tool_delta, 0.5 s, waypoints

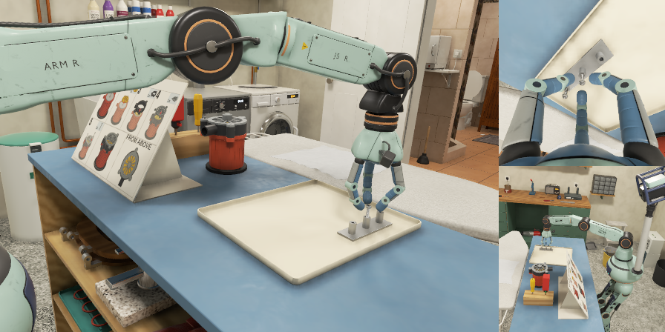R 252 292 705, 1 100 0, -80 0 60, 26, tips 0 -21 146, 18 11 147, -18 10 146. Base. Camera 358, 1 31 95, 100 -4 0

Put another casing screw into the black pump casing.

R499501515501498500499t500500500i500500500m501500500 B500500500
